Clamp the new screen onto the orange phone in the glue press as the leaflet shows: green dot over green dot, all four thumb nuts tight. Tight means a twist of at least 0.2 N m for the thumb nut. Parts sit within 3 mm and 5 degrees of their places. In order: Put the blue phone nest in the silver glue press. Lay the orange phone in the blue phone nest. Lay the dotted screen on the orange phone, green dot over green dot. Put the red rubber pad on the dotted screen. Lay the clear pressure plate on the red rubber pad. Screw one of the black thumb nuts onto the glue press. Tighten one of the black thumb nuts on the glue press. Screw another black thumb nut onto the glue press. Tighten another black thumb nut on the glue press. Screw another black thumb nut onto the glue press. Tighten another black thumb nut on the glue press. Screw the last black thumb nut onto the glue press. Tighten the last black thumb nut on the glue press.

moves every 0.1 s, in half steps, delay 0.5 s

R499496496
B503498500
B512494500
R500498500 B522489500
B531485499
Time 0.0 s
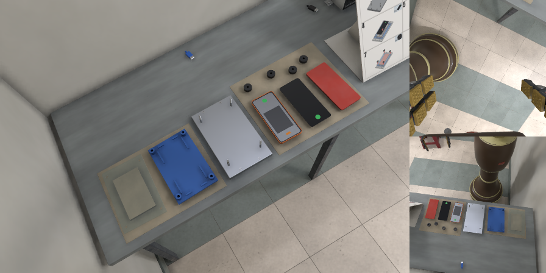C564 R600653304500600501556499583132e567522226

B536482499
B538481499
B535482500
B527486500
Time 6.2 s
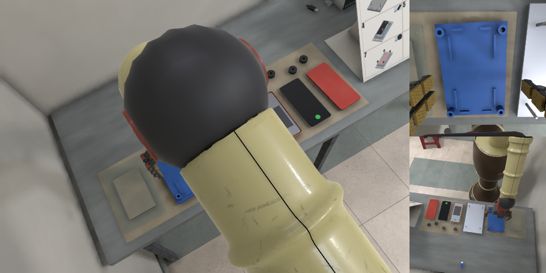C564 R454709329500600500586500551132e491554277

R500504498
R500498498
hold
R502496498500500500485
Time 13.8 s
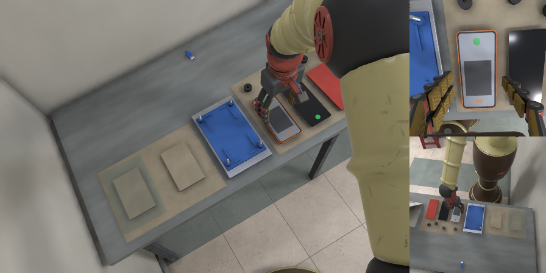C564 R523707362500600500589500546081e529558294

hold
R500496498500500500484
hold
hold
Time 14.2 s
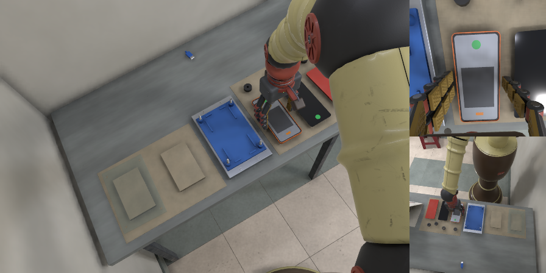C564 R522715363500600500589500546081e529563298

hold
hold
hold
hold
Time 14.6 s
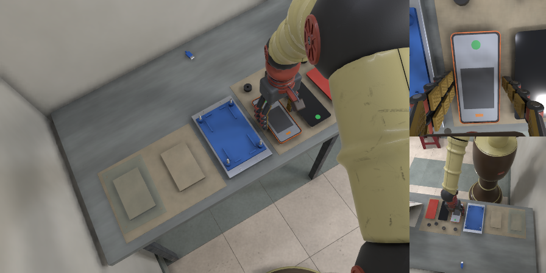C564 R522716363500600500589500546081e529564298

hold
R501476496
R499454496
R491430495
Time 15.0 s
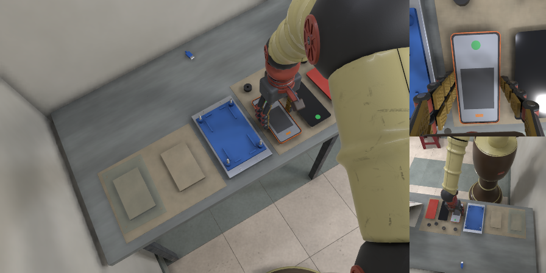C564 R522716363500600500589500546073e529564298

R483424490
R474444489
R470476488
R479496491
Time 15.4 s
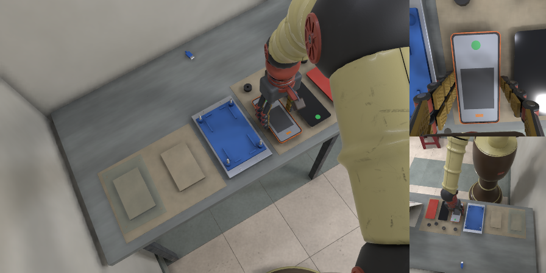C564 R523713363500600500589500546073e529563297

R493498495500498500500
R502496498
hold
hold
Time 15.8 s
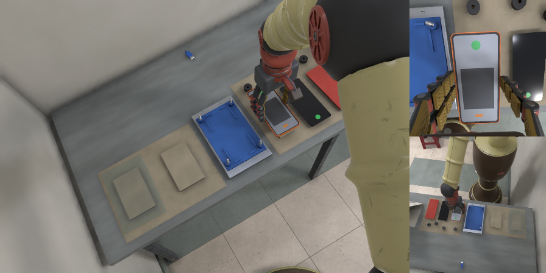C564 R518701361500600500589500546073e527554291

hold
R483496490
R461496483
R440494476
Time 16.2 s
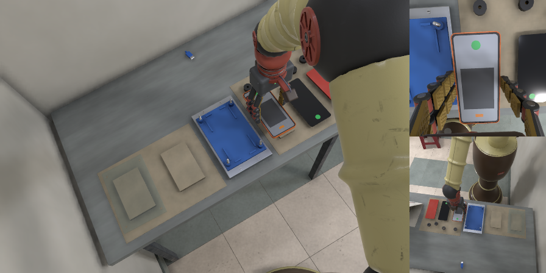C564 R516701361500600500588500547073e526554291

R424494472
R415494469500498500500
R415498467
R432512473
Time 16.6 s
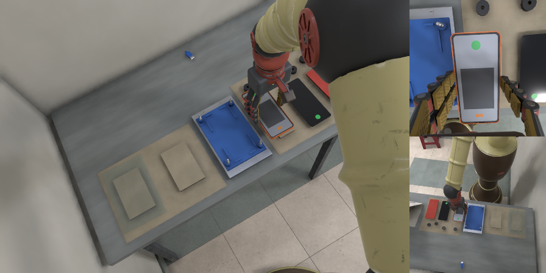C564 R514701360500600500589500547073e525554290

R453528480
R478534489
R496530497
R502516498
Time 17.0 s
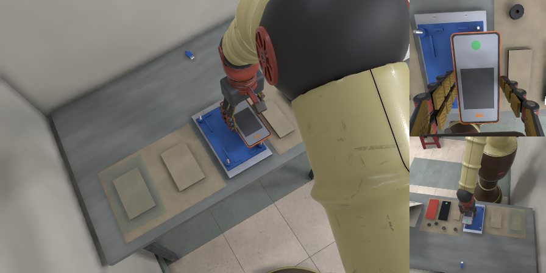C564 R497701354501600500588499547073e517553288

hold
hold
hold
R500504498
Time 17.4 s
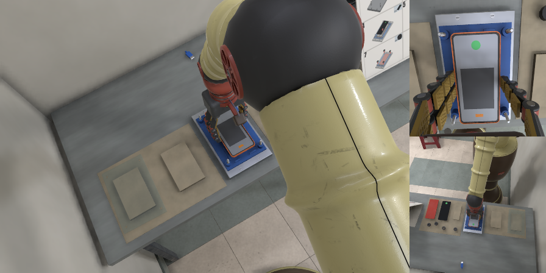C564 R488708351501600500588500547073e510556288

R500512498
R500514498
R500510498
R501506496
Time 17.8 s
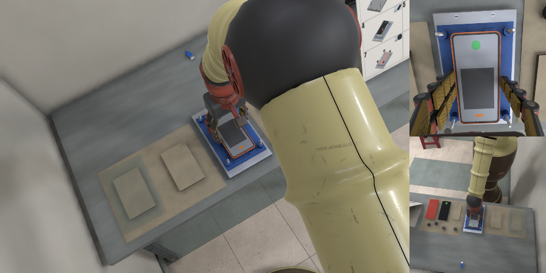C564 R488709351500600500588500547073e510557289

R501502496
hold
hold
hold
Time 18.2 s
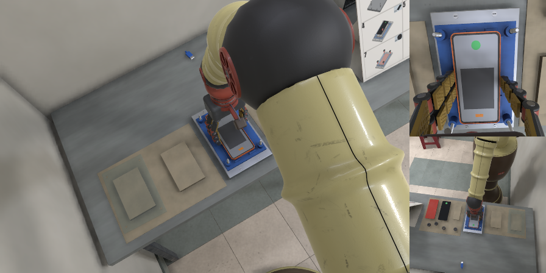C564 R488712351500600500588500547073e509559290

R500498498500498500514
R500498498500500500507
R502498498500500500500
hold
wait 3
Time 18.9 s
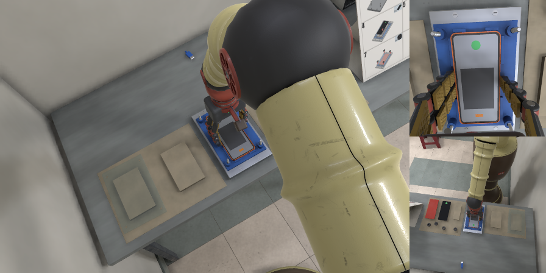C564 R488714351500600500588500548073e509560291

hold
hold
R499478496500500500497
R504458497500504500507
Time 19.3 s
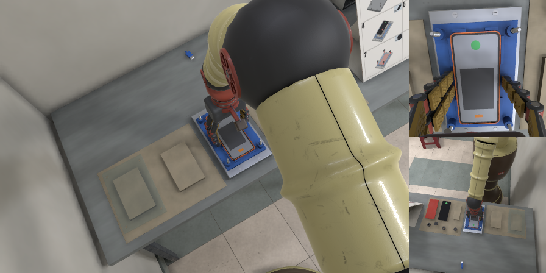C564 R488714351500600500588500548081e509561291

R519442506502528500500
R538442513500554500500
R551462522500574500500
R558488527498586500500
R558500525498592498500
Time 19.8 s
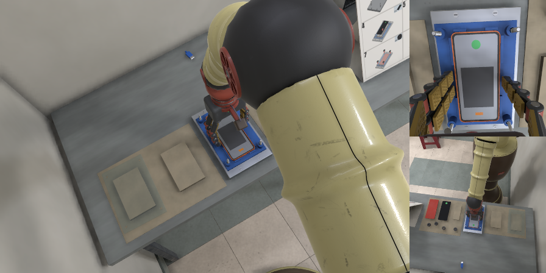C564 R488711351500600500588500548081e509560290

R554498525500592498500
R551496520502592498500
R549496518502592498500
R549496518500592500500
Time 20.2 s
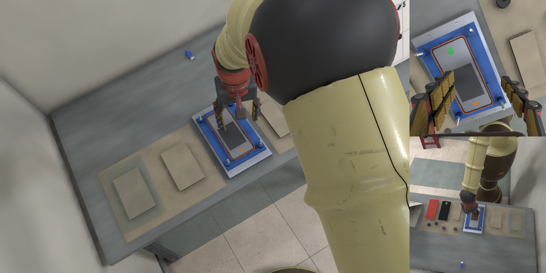C564 R497702354500600501600500506078e515553287

R547496520500592500500
R547498520502592498500
R547498518502592498500
R547498518500592500500
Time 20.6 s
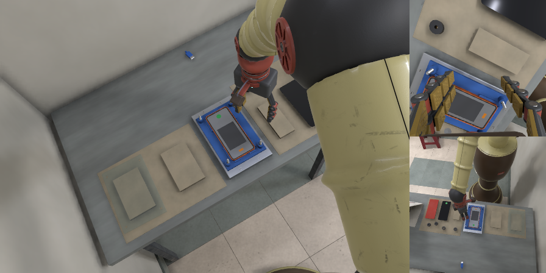C564 R508703360500600500580500440078e521555291

R549496520500592500500
R553498521500592498500
R556496525502592498500
R558498525502590498500
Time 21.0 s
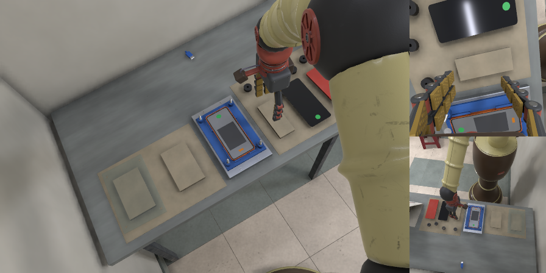C564 R519703365500600500523500403078e527557293

R560496526502582500500
R551498520500562500500
R538498513500540500500
R519496506502518498500
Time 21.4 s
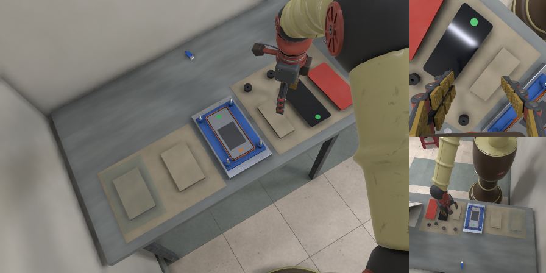C564 R530703370500600499456499410078e533559296

R504494499502504498500
hold
R500496498
R504500497
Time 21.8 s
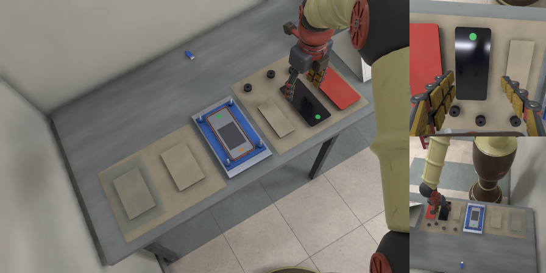C564 R541703375499600499416499446078e539562298

R507516489
R510534481
R508546483
R505546491
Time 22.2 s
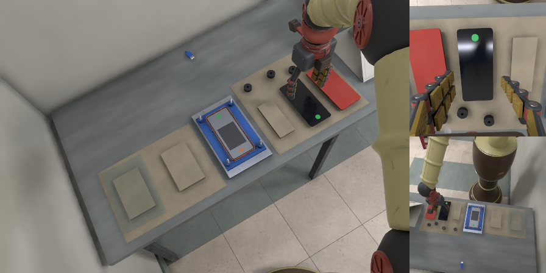C564 R543703376500600500413500450078e540562299

R501536496
R500522498
R500508498
hold
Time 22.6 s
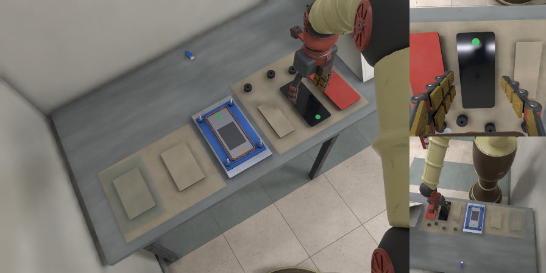C564 R544709374500600500413500450078e541564300

hold
R501496496500500500484
hold
hold
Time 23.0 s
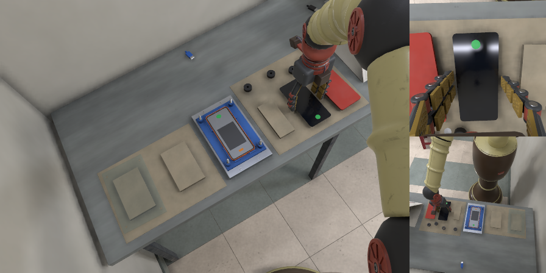C564 R544716374500600500413500450078e541570302

hold
hold
hold
hold
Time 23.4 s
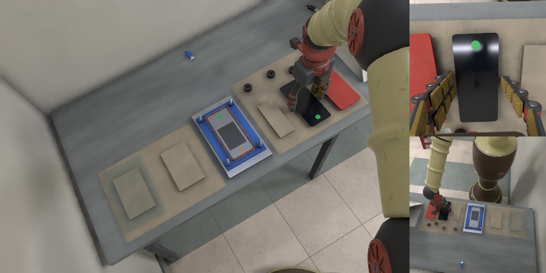C564 R544716374500600500413500450078e541570302

hold
hold
hold
R500482498
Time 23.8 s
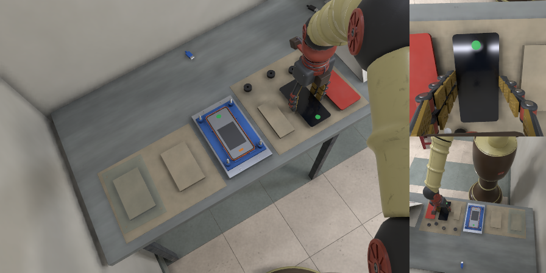C564 R544716374500600500413500450070e541570302

R500468498500496500500
R500450498502478500500
R499440496500458502500
R489440493500448502500
R478452489500450500500
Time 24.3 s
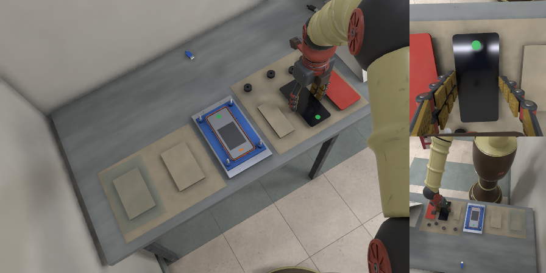C564 R544716374500600500413500450070e541570302

R472472486500462500500
R474488487498476500500
R485496492
R497496496500498500500
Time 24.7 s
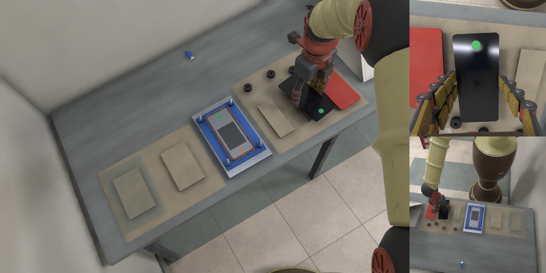C564 R544708374500600501423500437070e541564299

hold
hold
hold
hold
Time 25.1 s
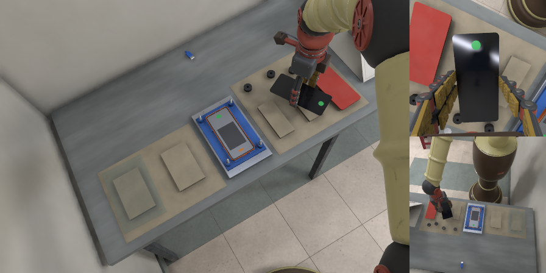C564 R539702371500600500444500417070e538559296

R478496489500480500500
R457496481500458500500
R442496473500434500500
R436496470500416502500
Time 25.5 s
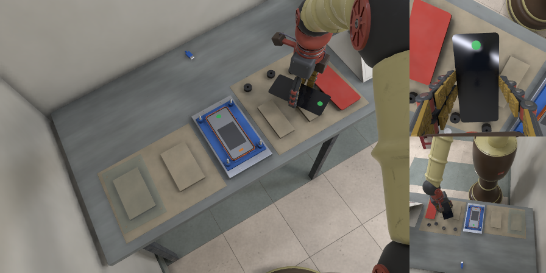C564 R539702371500600500445500417070e538559296

R438496470500406502500
R444496473500404500500
R448496475500404500500
R449494476498404502500
